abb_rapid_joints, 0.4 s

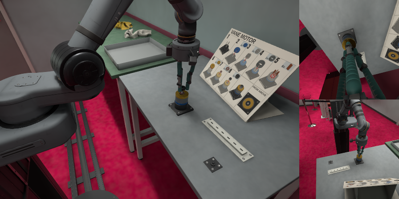R joints 15 -27 37 98 -14 52 -116, 594 43 121, 0 0 -100, 91 41 0, 26. Torso joints 833. Base. Camera 209 -477 535, 32 73 -60, 90 -43 -5
MoveAbsJ [14.6,-26.8,37.2,97.9,-13.7,52.2,-116.0], vmax, fine, tool0;
g_MoveTo 25.7;
Set_torso [832.6];
Set_base [0.0,0.0,0.0];

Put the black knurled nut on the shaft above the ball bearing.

MoveAbsJ [15.8,-28.2,38.2,97.5,-13.5,51.6,-126.9], vmax, fine, tool0;
g_MoveTo 17.7;
Set_base [0.0,0.2,0.0];
